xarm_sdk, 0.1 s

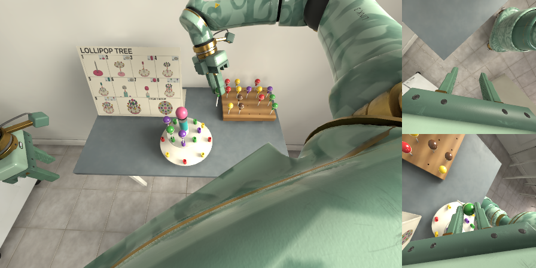R 408 -308 245, -44 -10 -89, -88 -15 46, 25. L 432 219 233, 0 0 -100, -100 -2 0, 48. Base. Head -33 60. Camera 103 -37 638, 42 -28 -86, -55 -83 0
right.set_servo_cartesian([408.3, -308.4, 244.7, 152.9, -1.4, -79.8])
right.set_gripper_position(191)
left.set_servo_cartesian([432.4, 219.3, 233.3, 179.9, -0.1, -88.8])
left.set_gripper_position(371)
base.move(0.0, 0.0, 0.0)
head.move(-33.4, 59.6)

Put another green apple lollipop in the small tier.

right.set_servo_cartesian([425.7, -250.2, 240.3, 153.1, -1.1, -79.9])
right.set_gripper_position(1)
left.set_servo_cartesian([432.3, 219.4, 233.3, 179.9, -0.2, -88.8])
base.move(0.0, -0.1, 0.0)
head.move(-33.2, 59.7)
